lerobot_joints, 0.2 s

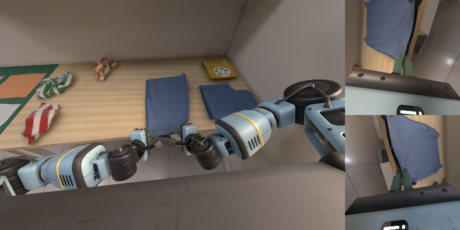R joints 106 30 -120 132 7 -78 27, 433 -63 821, 72 26 -64, 67 0 75, 6. L joints 73 38 -87 133 2 -81 -2, 429 72 822, 72 -26 -65, -67 0 -74, 5. Torso joints 406. Base. Head -6 54. Camera 186 -7 1301, 58 -6 -81, -10 -100 0
{"right_j1.pos": 106.0, "right_j2.pos": 29.8, "right_j3.pos": -119.8, "right_j4.pos": 131.9, "right_j5.pos": 6.9, "right_j6.pos": -78.4, "right_j7.pos": 27.3, "right_grip.pos": 5, "left_j1.pos": 73.5, "left_j2.pos": 38.0, "left_j3.pos": -86.6, "left_j4.pos": 133.4, "left_j5.pos": 1.6, "left_j6.pos": -80.5, "left_j7.pos": -2.4, "left_grip.pos": 5, "t1.pos": 406.1, "forward.pos": 0.0, "left.pos": 0.0, "turn_left.pos": 0.0, "pan.pos": -5.7, "tilt.pos": 54.4}

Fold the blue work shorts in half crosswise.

{"right_j1.pos": 110.8, "right_j2.pos": 31.2, "right_j3.pos": -116.4, "right_j4.pos": 133.9, "right_j5.pos": 19.8, "right_j6.pos": -74.5, "right_j7.pos": 25.3, "right_grip.pos": 6, "left_j1.pos": 77.2, "left_j2.pos": 37.7, "left_j3.pos": -82.4, "left_j4.pos": 135.1, "left_j5.pos": 15.4, "left_j6.pos": -83.8, "left_j7.pos": -3.9, "left_grip.pos": 0, "t1.pos": 406.4, "forward.pos": 0.2, "left.pos": 0.1, "turn_left.pos": 0.0, "pan.pos": -5.7, "tilt.pos": 54.4}
